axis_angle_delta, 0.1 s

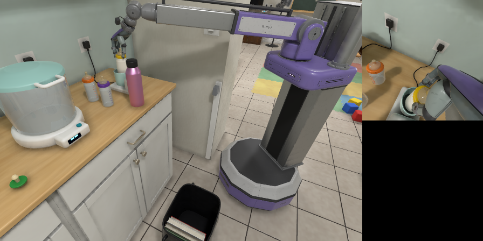R 919 -280 1050, 11 23 -97, 60 -79 -12, 41, tips 15 17 122, 21 70 123, 4 76 123, -12 70 120, -28 68 107. Camera 934 764 1374, -26 -76 -60, -95 32 2

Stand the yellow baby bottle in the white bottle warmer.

position: 0.0 -0.1 -1.9; gripper: 2.6; thumb: 0.1 4.4 -1.8; index: -0.1 -2.4 -0.7; middle: 0.1 -2.0 -0.8; ring: 0.2 -0.9 -0.2; little: 0.0 0.0 0.0
